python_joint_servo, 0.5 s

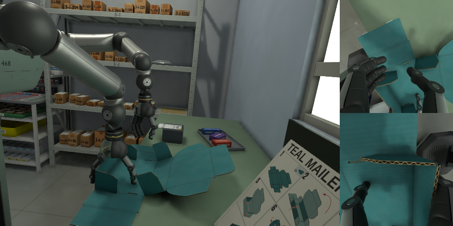R joints 94 15 -120 93 -61 1 -11, 511 -69 817, 2 0 -100, -100 2 -2, 121, tips 0 -70 145, 23 66 147, 0 69 147, -23 68 147. L joints 102 30 -116 94 -67 6 -54, 566 166 904, 5 -2 -100, 88 -48 6, 46, tips 0 33 145, 23 -31 147, 0 -31 147, -23 -31 147. Torso joints 742. Base. Camera 737 -710 1218, -8 97 -23, 99 9 7
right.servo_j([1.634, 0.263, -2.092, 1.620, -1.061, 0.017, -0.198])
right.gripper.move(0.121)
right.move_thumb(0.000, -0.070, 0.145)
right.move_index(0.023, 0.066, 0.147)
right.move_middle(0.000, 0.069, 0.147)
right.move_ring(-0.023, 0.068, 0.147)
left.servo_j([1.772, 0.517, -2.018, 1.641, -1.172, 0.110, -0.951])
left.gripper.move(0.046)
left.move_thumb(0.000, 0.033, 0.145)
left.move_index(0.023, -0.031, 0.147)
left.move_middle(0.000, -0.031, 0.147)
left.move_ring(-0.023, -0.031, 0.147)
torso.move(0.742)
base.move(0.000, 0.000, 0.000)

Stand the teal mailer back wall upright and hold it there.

right.servo_j([1.621, 0.250, -2.099, 1.585, -1.062, 0.042, -0.215])
right.gripper.move(0.106)
right.move_thumb(0.000, -0.062, 0.147)
right.move_index(0.023, 0.067, 0.147)
right.move_middle(0.000, 0.067, 0.147)
right.move_ring(-0.023, 0.066, 0.148)
left.servo_j([1.819, 0.426, -2.055, 1.525, -1.190, 0.245, -1.342])
left.gripper.move(0.047)
left.move_middle(0.000, -0.032, 0.147)
left.move_ring(-0.023, -0.032, 0.147)
